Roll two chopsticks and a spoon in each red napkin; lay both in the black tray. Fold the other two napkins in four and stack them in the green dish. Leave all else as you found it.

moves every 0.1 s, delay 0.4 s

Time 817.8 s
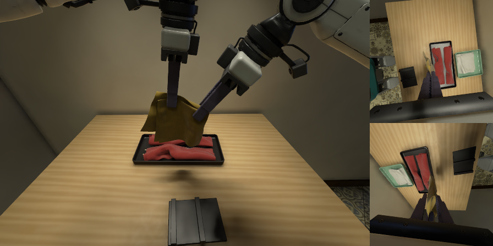C534 R509550332452585523468508406024e603525287 L491545336488599508498492600003e442496286 E500534

hold
hold
R500500500499500500493
hold
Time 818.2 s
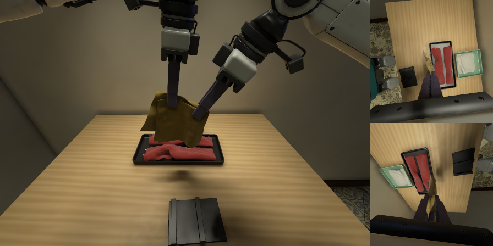C534 R508549333455586523468508406021e600524288 L491545336488599508498492600003e442496286 E500534

R500500500500500500500
hold
R500500500500500500495
hold
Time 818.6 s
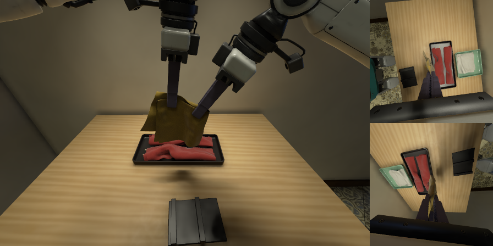C534 R508549333455587522468507406014e600524288 L491545336488599508498492600003e442496286 E500534

hold
hold
R500500500500500500497
hold
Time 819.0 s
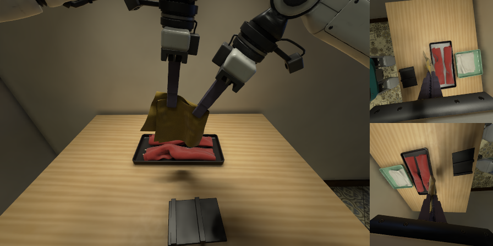C534 R508549333455587522468507406008e600524288 L491545336488599508498492600003e442496286 E500534

R500500500500500500504
hold
R500500500500500500495
hold
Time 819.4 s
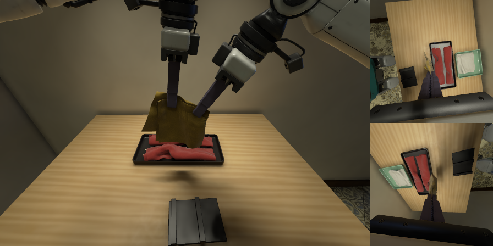C534 R508549333455587522468507406003e600524288 L491545336488599508498492600003e442496286 E500534

hold
hold
hold
hold
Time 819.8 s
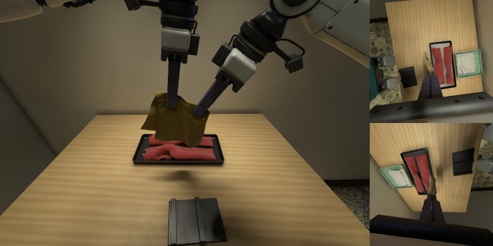C534 R508549333455587522468507406004e600524288 L491545336488599508498492600003e442496286 E500534

hold
hold
hold
hold
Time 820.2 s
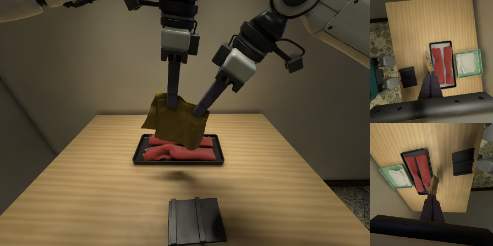C534 R508549333455587522468507406003e600524288 L491545336488599508498492600003e442496286 E500534

hold
hold
hold
hold
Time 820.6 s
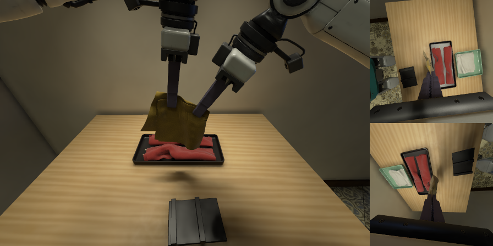C534 R508549333455587522468507406003e600524288 L491545336488599508498492600003e442496286 E500534

hold
hold
hold
hold
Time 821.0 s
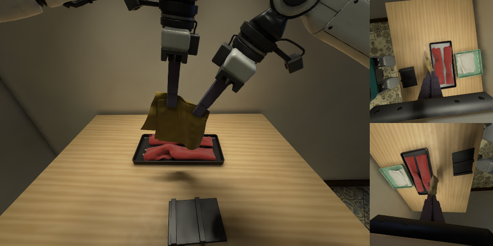C534 R508549333455587522468507406003e600524288 L491545336488599508498492600003e442496286 E500534

R500500500500499500500
R500500501500497500500 L500500500499500499500
R500499503499494500500 L500501500499500498500
R501499504499492500500 L499501500499500497500
R501499504499490500500 L499501500499500497500
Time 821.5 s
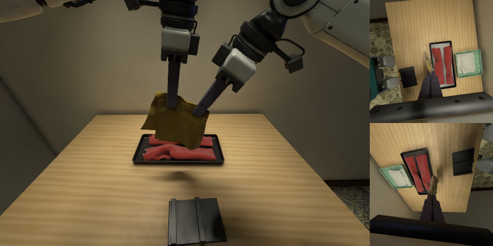C534 R508549333455587522468507406003e600524288 L491545336488599508498492600003e442496286 E500534

R500498503499490501500 L500501499498500497500
R500498504499490501500 L500501500498500496500
R501499504499490500500e493498503 L500501500499500496500
R501499504499490500500 L500501500499500497500
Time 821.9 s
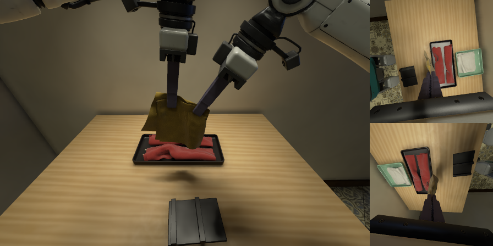C534 R509549334453587516478506403003e598525290 L491545336491599507498493600003e439497287 E500534

R501498503499491500500 L500501500499500497500
R501499503499494500500 L500501500499500498500
R500499502500496500500 L499501500499500499510
L500500500499500499506
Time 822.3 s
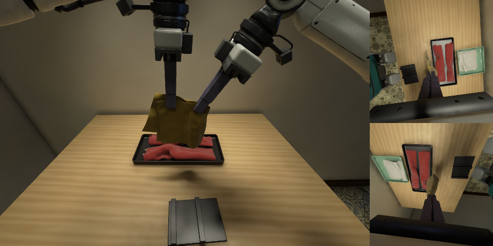C534 R509548336451587507493504400003e595525291 L491545336497600504498496600003e437498287 E500534

hold
hold
hold
hold
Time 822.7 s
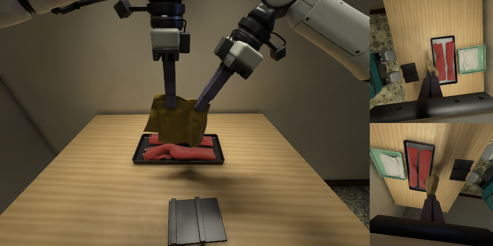C534 R509547336450587502502503400003e593525292 L491546336499600503498497600003e436498287 E500534

hold
hold
L500500500500500500504
L500501500
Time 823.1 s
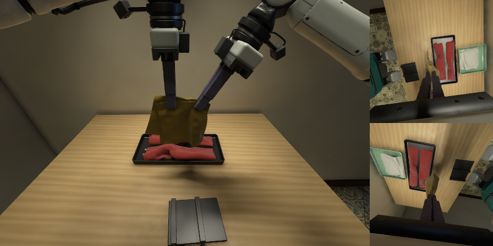C534 R509547337450587502502504400003e593525292 L491546336500600503498497600007e436498288 E500534

L500502500500500500507
L499504500
L498505500500500500503
L498506500
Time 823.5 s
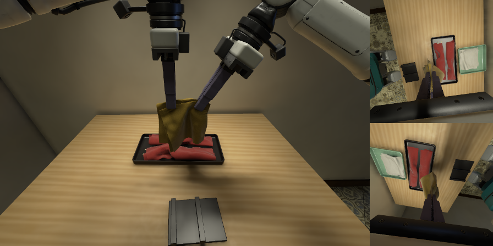C534 R509547337450587502502504400003e593525292 L491546336500600503498497600007e436498288 E500534

L499506500
L499505500
L499503500
L499502500
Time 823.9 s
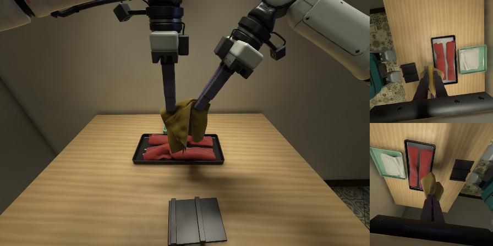C534 R509547337450587502502504400003e593525292 L491547336500600503498497600017e435499288 E500534

hold
hold
hold
hold
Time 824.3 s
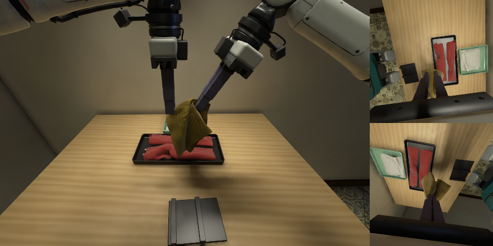C534 R509547337450587502502504400003e593525292 L490549336500600503498497600017e434499288 E500534

hold
hold
hold
hold
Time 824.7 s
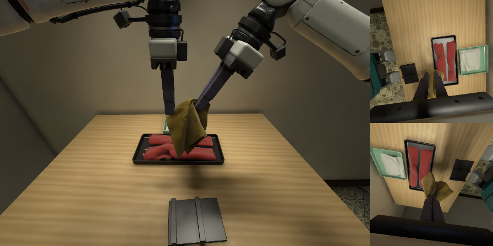C534 R509547337450587502502504400003e593525292 L490549336500600503498497600017e434500288 E500534

hold
hold
hold
hold
